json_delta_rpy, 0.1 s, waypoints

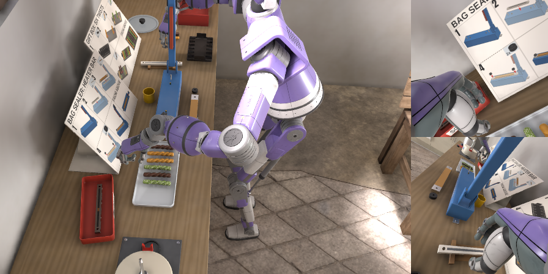R 384 -419 874, 0 0 -100, 43 90 0, 34, tips 15 23 124, 23 71 125, 6 72 125, -10 40 66. L 494 293 874, 5 1 -100, -100 -1 -5, 32, tips 15 -23 124, 24 -70 125, 6 -70 125, -10 -40 66. Base. Camera 305 1246 2032, -5 -68 -74, -100 3 4

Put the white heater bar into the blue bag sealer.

{"right": {"position": {"x": 10.5, "y": 6.1, "z": -6.7}, "rotation": {"roll": -0.3, "pitch": 0.1, "yaw": 5.8}, "thumb": {"thumb_x": 0.1, "thumb_y": -0.3, "thumb_z": 0.1}, "index": {"index_x": -0.2, "index_y": 0.0, "index_z": 0.0}, "middle": {"middle_x": 0.0, "middle_y": 0.2, "middle_z": 0.1}, "ring": {"ring_x": 0.0, "ring_y": 0.0, "ring_z": -0.2}}, "left": {"position": {"x": -20.5, "y": -23.0, "z": 2.5}, "rotation": {"roll": -0.1, "pitch": -1.5, "yaw": 2.4}, "grip": 0.34, "thumb": {"thumb_x": 0.0, "thumb_y": -0.1, "thumb_z": 0.0}, "ring": {"ring_x": 0.0, "ring_y": 0.0, "ring_z": 0.1}}, "base": {"forward": 0.0, "left": -0.3, "turn_left": 0.0}}
